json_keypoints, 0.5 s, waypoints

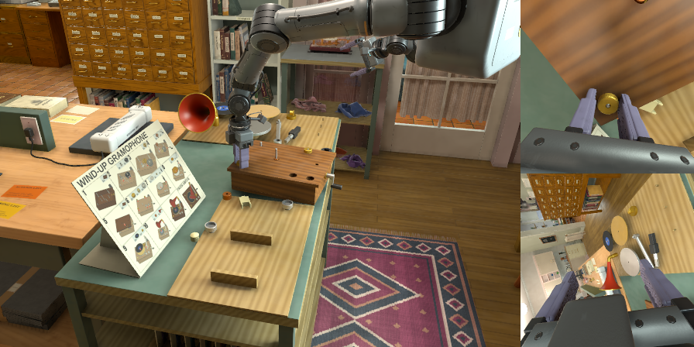R 505 -258 345, 88 -2 -47, -47 -7 -88, 94. L 563 265 104, 0 0 -100, -94 35 0, 34. Base. Camera -389 1195 798, 60 -64 -49, -73 -68 -1
{"right": {"points": [399.7, -255.9, 401.9, 532.3, -254.4, 395.3, 478.5, -261.9, 295.1]}, "left": {"points": [563.1, 264.4, 224.2, 537.7, 274.2, 104.3, 588.2, 255.4, 104.2]}, "base": [0.0, 0.0, 0.000]}

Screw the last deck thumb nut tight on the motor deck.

{"right": {"points": [399.6, -255.9, 401.8, 532.3, -254.4, 395.2, 478.4, -262.0, 295.0]}, "left": {"points": [563.5, 264.6, 226.8, 536.9, 259.4, 106.8, 589.6, 270.3, 106.7]}, "base": [-0.1, 0.1, 0.000]}
